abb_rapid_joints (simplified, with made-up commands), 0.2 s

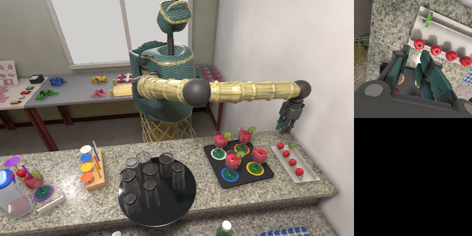R joints 112 2 75 76 -65 -83 5, 754 225 1260, -1 -1 -100, 90 -43 -1, 24. Torso joints 809. Base. Camera 1095 -667 1954, -66 44 -61, 57 82 -2
MoveAbsJ [111.6,2.4,75.1,76.4,-65.2,-83.3,4.9], v10, fine, tool0;
g_MoveTo 23.6;
Set_torso [808.8];
Set_base [0.0,0.0,0.0];

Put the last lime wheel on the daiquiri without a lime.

MoveAbsJ [109.4,-2.3,73.4,69.0,-65.5,-82.1,3.7], v300, fine, tool0;
Set_base [0.3,0.0,0.0];
